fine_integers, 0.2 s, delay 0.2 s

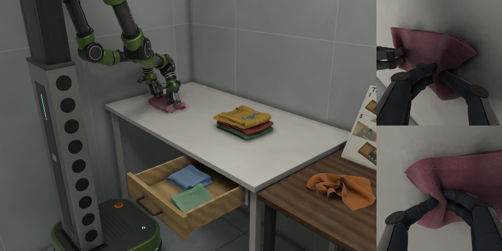R 496 13 799, 4 3 -100, 7 100 3, 6, tips 0 -10 139, 12 14 142, -12 14 143. L 503 175 815, 2 -60 -80, 5 80 -60, 1, tips 0 7 142, 12 -11 146, -12 -11 146. Base. Camera -599 -1566 1479, 55 74 -38, 79 -61 -5
49573,1280,79927,1090,31053,431,610,0,-957,13909,1152,1361,14248,-1151,1367,14273,50328,17494,81548,696,29481,-9762,118,0,731,14179,1152,-1066,14581,-1152,-1129,14572,0,0,0

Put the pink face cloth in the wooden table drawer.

49572,1836,79883,1079,31052,424,0,0,-77,13738,1151,387,14118,-1152,393,14143,50313,17507,81554,699,29476,-9779,0,0,-781,13417,1152,573,13813,-1152,518,13818,3,-2,1
